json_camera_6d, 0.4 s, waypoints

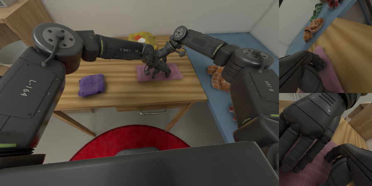R 110 -164 657, -1 54 84, -100 7 -6, 65, tips 12 0 105, 18 78 105, 4 78 105, -11 79 102, -23 79 90. L 117 -92 611, 1 46 89, -100 9 -4, 65, tips 13 0 104, 18 -78 105, 3 -78 105, -10 -79 102, -24 -79 90. Base. Head -6 57. Camera 1264, 0 -54 -84
{"right": {"position": [0.110, -0.164, 0.657], "rotation": [0.089, 0.841, -0.533, -0.996, 0.069, -0.058], "gripper": 0.065, "thumb": [0.012, 0.000, 0.105], "index": [0.018, 0.078, 0.105], "middle": [0.004, 0.078, 0.105], "ring": [-0.011, 0.079, 0.102], "little": [-0.023, 0.079, 0.090]}, "left": {"position": [0.117, -0.092, 0.611], "rotation": [0.096, 0.886, -0.454, -0.995, 0.090, -0.035], "gripper": 0.065, "thumb": [0.013, 0.000, 0.104], "index": [0.018, -0.078, 0.105], "middle": [0.003, -0.078, 0.105], "ring": [-0.010, -0.079, 0.102], "little": [-0.024, -0.079, 0.090]}, "base": [0.000, 0.000, 0.000], "head": [-0.100, 1.000]}

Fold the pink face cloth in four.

{"right": {"position": [0.110, -0.162, 0.660], "rotation": [0.090, 0.838, -0.538, -0.996, 0.065, -0.065], "gripper": 0.065, "thumb": [0.013, 0.000, 0.105], "index": [0.018, 0.079, 0.106], "middle": [0.003, 0.078, 0.105], "ring": [-0.011, 0.079, 0.102], "little": [-0.023, 0.080, 0.090]}, "left": {"position": [0.117, -0.090, 0.614], "rotation": [0.089, 0.891, -0.445, -0.996, 0.085, -0.029], "gripper": 0.065, "thumb": [0.013, 0.000, 0.104], "index": [0.018, -0.078, 0.105], "middle": [0.003, -0.078, 0.105], "ring": [-0.010, -0.079, 0.102], "little": [-0.024, -0.079, 0.090]}, "base": [0.000, 0.000, -0.001], "head": [-0.100, 0.998]}
